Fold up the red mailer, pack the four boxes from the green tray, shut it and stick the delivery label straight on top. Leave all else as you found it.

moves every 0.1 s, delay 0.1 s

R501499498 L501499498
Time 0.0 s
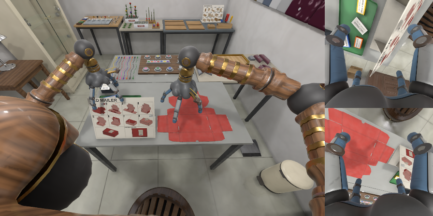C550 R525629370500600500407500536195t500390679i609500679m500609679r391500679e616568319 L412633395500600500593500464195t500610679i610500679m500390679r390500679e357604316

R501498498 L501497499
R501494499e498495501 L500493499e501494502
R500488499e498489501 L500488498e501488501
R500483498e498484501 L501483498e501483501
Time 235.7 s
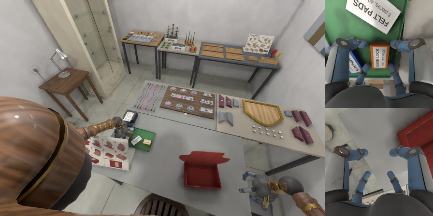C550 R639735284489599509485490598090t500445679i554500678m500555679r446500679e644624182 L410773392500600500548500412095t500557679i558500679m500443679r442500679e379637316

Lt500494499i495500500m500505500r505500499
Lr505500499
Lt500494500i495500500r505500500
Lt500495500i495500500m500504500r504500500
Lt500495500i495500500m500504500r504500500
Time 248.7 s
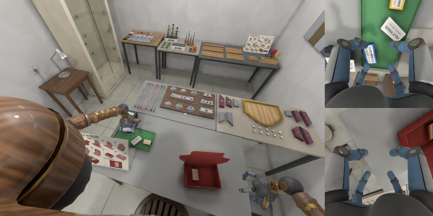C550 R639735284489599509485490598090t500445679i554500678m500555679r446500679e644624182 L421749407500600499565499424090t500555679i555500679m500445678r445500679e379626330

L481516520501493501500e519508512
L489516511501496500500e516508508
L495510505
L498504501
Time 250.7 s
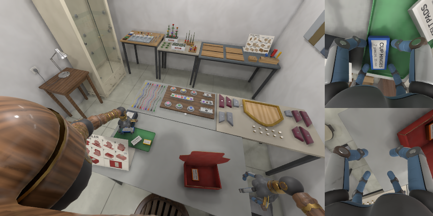C550 R639735284489599509485490598090t500445679i554500678m500555679r446500679e644624181 L412771414500600500571500429101t500560679i560500679m500440679r440500679e394635334

L500499490
L500500491
L499504494
L499507497
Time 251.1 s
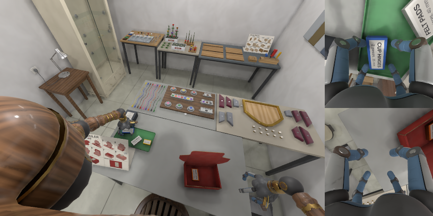C550 R639735284489599509485490598090t500445679i554500678m500555679r446500679e644624182 L413771411500600500571500429101t500560679i561500679m501439679r440500679e392636332

L500505499
hold
hold
hold
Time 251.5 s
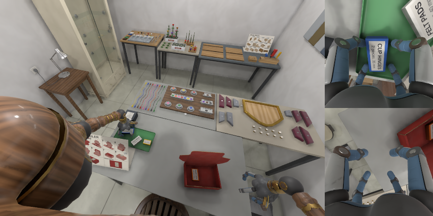C550 R639735284489599509485490598090t500445679i554500678m500555679r446500679e644624182 L412773410500600500571500429101t500560679i560500679m501439679r440500679e393637332

Lt500497500i497500500m499504500r503500500
Lt500495500i495500500m499506500r505500500
Lt500495500i495500500r506500500
Lt500495500i495500500m500506500r506500500
Lt500495500i495500500m500506500r506500500
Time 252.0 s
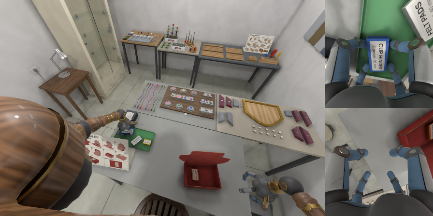C550 R639735284489599509485490598090t500445679i554500678m500555679r446500679e644624182 L412773410500600500571500429090t500554679i556500679m500445679r446500679e394637332

Lt500495500i495500500m500506500r506500500
Lt500495500i495500500m500506500r506500500
Lt500499500i498500500m500504499r503500499
Lt500495498i492500498m500509497r508500497
L500500499t500491497i486501496m499514495r514499495
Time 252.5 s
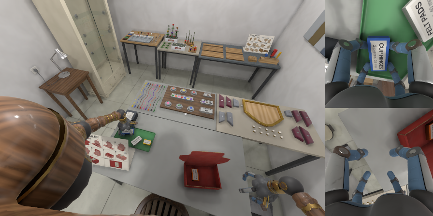C550 R639735284489599509485490598090t500445679i554500678m500555679r446500679e644624182 L412773411500600500571500429082t500551679i552500679m501449680r450501679e394637332

Lt500490497i485501495m499515495r515498495
Li487502496m498514496r513497496
Li488503496m497513496
Li488504497
Lm496512497r512496497
L500498499
L500494499
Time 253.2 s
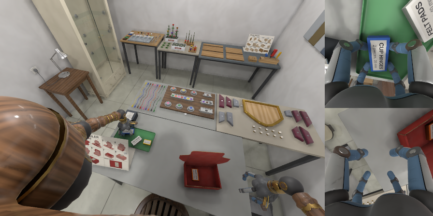C550 R639735284489599509485490598090t500445679i554500678m500555679r446500679e644624182 L412774410500600500571500429077t500549678i549498678m502452678r452502678e394637332

L500488499i488505496m495512496
L500480499
L499474499i488506496r512495496
L499469499e480484499
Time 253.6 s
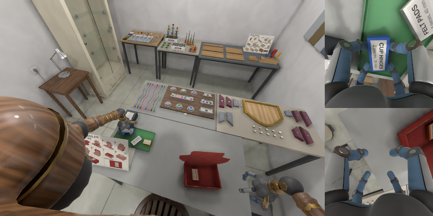C550 R639735284489599509485490598090t500445679i554500678m500555679r446500679e644624181 L413768410500600500571501429077t500549678i549499678m502452678r452502678e387634330

L502466498
L514466491499504500500i489507497m494512497r512494497
L528468483499508500500
L535467479500509500500e485486498
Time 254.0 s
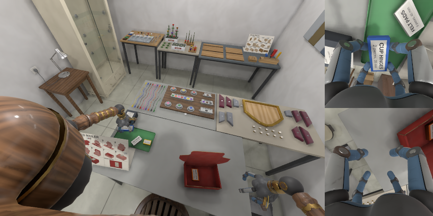C550 R639735284489599509485490598090t500445679i554500678m500555679r446500679e644624182 L417753408499600500568501426077t500549678i549499678m502452678r452502678e378627327

L535466478500510500500e487485501
L536466478499510499500t500491497i488508496m493512496e491486503
L537466478499510499500e494488505
L537466478499510499500e496488507
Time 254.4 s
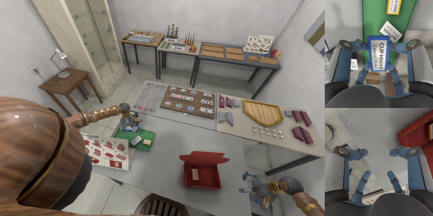C550 R639735284489599509485490598090t500445679i554500678m500555679r446500679e644624182 L433739399499600501556501417077t500549678i549499678m502452678r452502678e372621327

L537466478499510500500m492512496r512493496e499488509
L537466478499510500500e501488512
L537466478499510500500i489509496e503489513
L536466478499510500500e505490514
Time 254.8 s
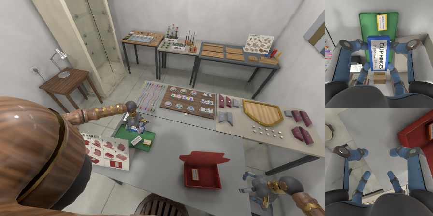C550 R639735284489599509485490598090t500445679i554500678m500555679r446500679e644624182 L449724389499600501542501409077t500549678i549499678m501452678r452501678e372615331

L536466479499510499500e507489516
L537467478499510499500e510490518
L536466478500510500500i489509497m491511497r513492496e512491519
L536466478500510500500e515491521
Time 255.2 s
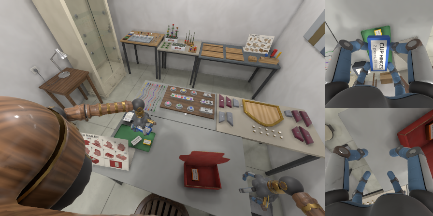C550 R639735284489599509485490598090t500445679i554500678m500555679r446500679e644624182 L465709380499600501528501404077t500549678i549500678m501452678r452501678e375611338

L536466478499510500500e518492522
L536466478499509500500e520491523
L536467478499510500500e523491524
L536467478499510499500e526492524
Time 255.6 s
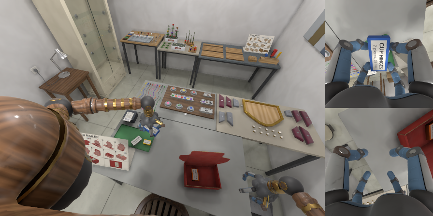C550 R639735284489599509485490598090t500445679i554500678m500555679r446500679e644624182 L481694370499600501513501401077t500549678i549500678m501452678r452501678e383607348

L537469477499510499500e529493524
L539473476500511500500e535495525
L541477475500512500500e540497525
L543483473500512500500m491512496r513491496e544499524
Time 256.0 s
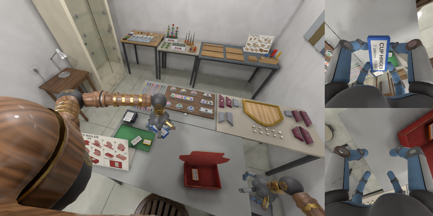C550 R639735284489599509485490598090t500445679i554500678m500555679r446500679e644624182 L499681360499600501496501400077t500549678i549500678m501452678r452501678e398604359

L544489473500512500500e548501522
L545493473499512499500e550503518
L545495472499512499500e552503515
L545496472500513499500e554502513
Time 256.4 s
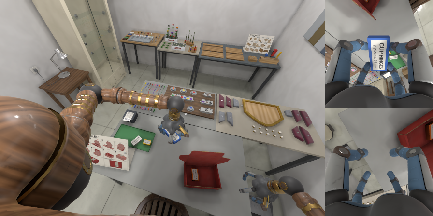C550 R639735284489599509485490598090t500445679i554500678m500555679r446500679e643624182 L519677349499600500478500402077t500549678i549499678m502452678r452501678e420605367

L544497472500513499500e554501510
L544497472500513499500e555500507
L545497473500512499500e556500504
L544497472500512499500e556500500
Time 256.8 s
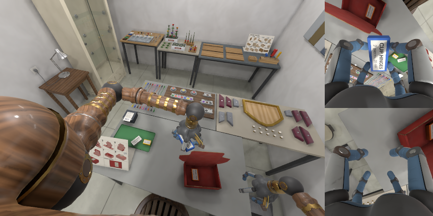C550 R639735284489599509485490598090t500445679i554500678m500555679r446500679e643624182 L540676336499600500459500409077t500549678i549500678m502452678r452501678e445605371

L544496472500513499500e555499497
L544496472500513499500e555497495
L544497472500513499500e554496492
L544497473500512499500e553496489
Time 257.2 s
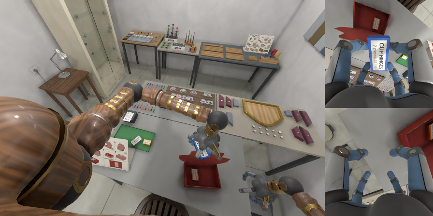C550 R638735284489599509485490598090t500445679i554500678m500555679r446500679e643624182 L560675324499600500442500419077t500549678i549499678m502452678r452501678e469603368

L543500473500512499500e551496486
L541510475500512499500e546501483
L536522478500510499500e539506481
L523537484500507499500e524515483
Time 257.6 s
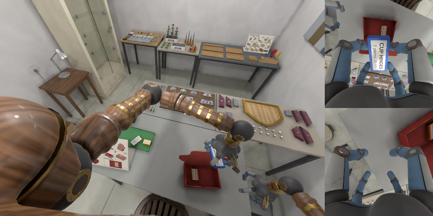C550 R638736284489599509485490598090t500445679i554500678m500555679r446500679e642624182 L579678313499600500428499431077t500549678i549499678m502452678r452501678e490604361

L511547492500504498500e511521485
L502552498e502524487
L498552500e499523488
L497553500e499524487
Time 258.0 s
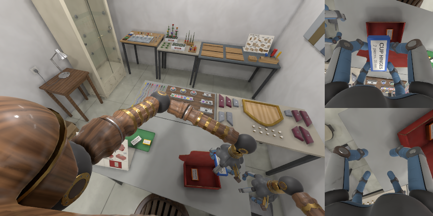C550 R638735284489599509485490598090t500445679i554500678m500555679r446500679e642624182 L585699310499600500424499435077t500549678i549499678m502452678r452501678e493613355

L497553500e499525485
L498554500e500524484
L498554500e502522483
L497553500e503522482
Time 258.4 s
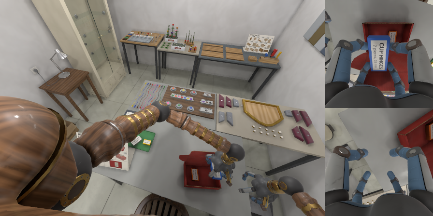C550 R638735284489599509485490598090t500445679i554500678m500555679r446500679e643624182 L585723310499600500424499435077t500549678i549499678m502452678r452501678e494623348

L497551500e503521481
L497543501e503518482
L497532501e503513486
L497519501
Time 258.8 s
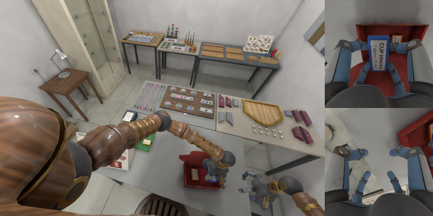C550 R638735284489599509485490598090t500445679i554500678m500555679r446500679e642624182 L585744310499600500424500434077t500549678i549499678m502452678r452501678e495631341

L497510500
hold
L498500499
hold
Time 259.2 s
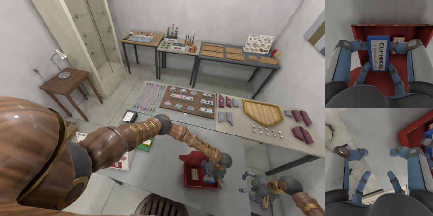C550 R638735284489599509485490598090t500445679i554500678m500555679r446500679e643624182 L585748310500600500425500434077t500549678i549500678m502452678r452501678e495632340

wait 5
L498498500
hold
hold
hold
L499515499
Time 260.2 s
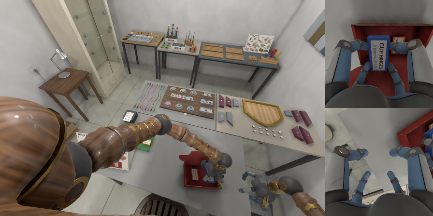C550 R638735284489599509485490598090t500445679i554500678m500555679r446500679e643624182 L584748310500600500425500434077t500549678i549500678m502452678r452501678e495632340

L499531499
L498537498e511513479
L499535500e512511479
L498531499e510511479
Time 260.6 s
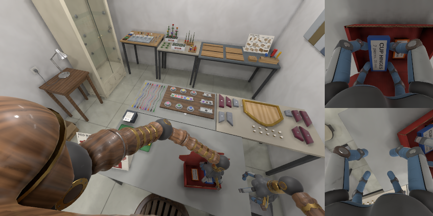C550 R638735284489599509485490598090t500445679i554500678m500555679r446500679e643624182 L584762310499600500425500434077t500549678i549499678m502452678r452501678e499638331

L498524499e509509482
L498517499
L499511500
L499505499
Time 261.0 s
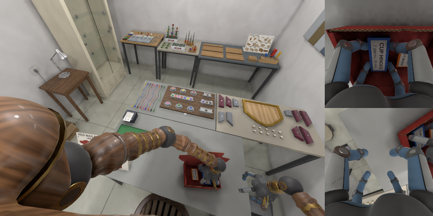C550 R638735284489599509485490598090t500445679i554500678m500555679r446500679e642624182 L584771310499600500425500434077t500549678i549499678m502452678r452501678e500641326

L498501500
hold
hold
Lt501493498i491504498m496509497r509496497
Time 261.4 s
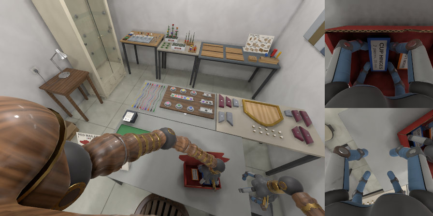C550 R638735284489599509485490598090t500445679i554500678m500555679r446500679e642624182 L584773310500600500425500434077t500549678i549499678m502452678r452501678e501641325

Lt500498499i497502499m498503499r503498499
Lt500501500i501500500m500499500r499500500
Lt500501500i501501500m499499500
Lt500502500i502501500m499498500r498499500
Lt500502500i502501500m499498500r497499500
Lt500506500i506501500m499493500r493498500
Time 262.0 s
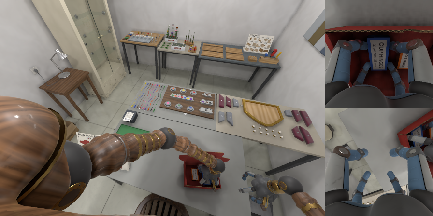C550 R638735284489599509485490598090t500445679i554500678m500555679r446500679e642624182 L584773310500600500425500434083t500552678i552499678m502449679r450502679e501641325

Lt500507500i507502500m498492500r491498500
Lt500505500i505501500m498494500r494499500
Lt500501500i502501500m499498500
L499498499
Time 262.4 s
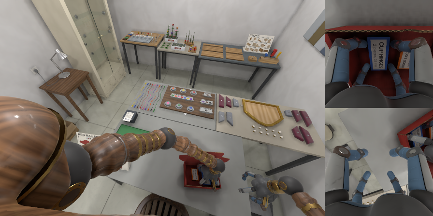C550 R638735284489599509485490598090t500445679i554500678m500555679r446500679e643624182 L584773310500600500425500434096t500558678i558500678m500442679r442500679e501641325

L499494499
L499488499
L498478500
L498467499e495488520
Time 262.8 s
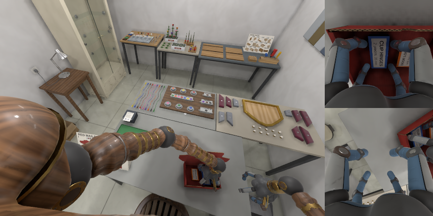C550 R638735284489599509485490598090t500445679i554500678m500555679r446500679e642624182 L584768310500600500425500434095t500557678i558500678m500442679r442500679e498640329

L499455500e494482525
L496451500e491482526
L478469500500497501500e479492523
L459491500500494501500e466503518
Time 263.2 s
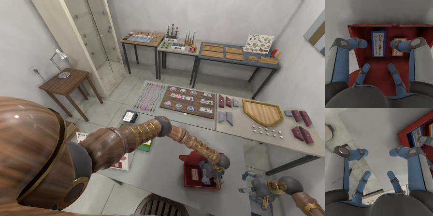C550 R638735284489599509485490598090t500445679i554500678m500555679r446500679e642624182 L580750310500600501426501433095t500557678i558500678m500442679r442500679e491634341

L449502500499493500500e458507515
L446503500499493500500e455507514
L445502500500493501500e456506512
L446502500500493501500e456504510
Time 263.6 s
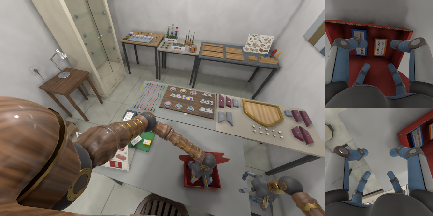C550 R638735284489599509485490598090t500445679i554500678m500555679r446500679e643624182 L558751310501600501433501425095t500557678i558500678m500442679r442500679e471637347

L447503500500493501500e456502508
L446503500500493501500e456501506
L446503500499493501500e456499506
L446503501499493501500e457497505
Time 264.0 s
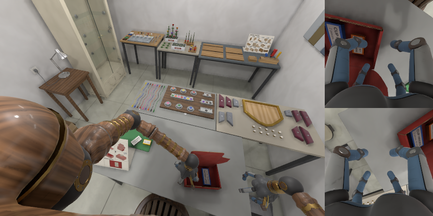C550 R638735284489599509485490598090t500445679i554500678m500555679r446500679e643624182 L535753311501600500442501419095t500557678i558500678m500442679r442500679e449637351

L447502501500493501500e458495503
L446502501500493501500e458493501
L446503503500493501500e457491501
L447503506500492501500e458489501
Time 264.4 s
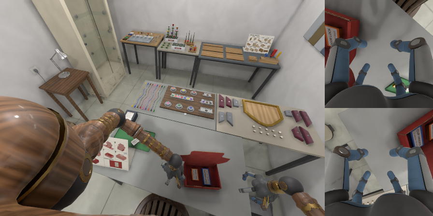C550 R639735284489599509485490598090t500445679i554500678m500555679r446500679e643624182 L512754312501600501451501413095t500557678i558500678m500442679r442500679e429634352

L450503512500492501500
L452502520500493501500
L456502528499493501500
L460503534499493500500e469477504
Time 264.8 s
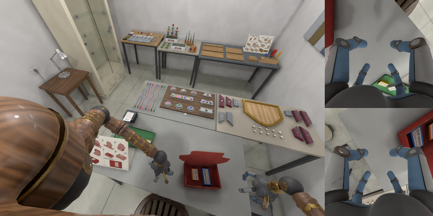C550 R639735284489599509485490598090t500445679i554500678m500555679r446500679e643624182 L491755320500600500462500408095t500557678i558500678m500442679r442500679e410627351

L463503539500493500500e474477505
L466502540500494501500e470484496
L467502541500494501500e466493485
L467502540500493500500e462501475
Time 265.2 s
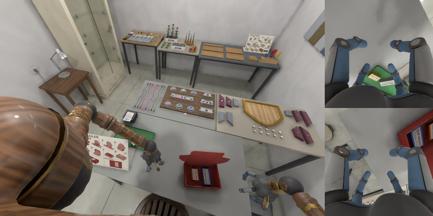C550 R639735284489599509485490598090t500445679i554500678m500555679r446500679e643624182 L478756335500600500470500405095t500557678i558500678m500442679r442500679e400621351

L466502541501493500500e463506470
L466502540501493500500e469508470
L467502540500494500500e477504477
L467503541501494500500e485499487
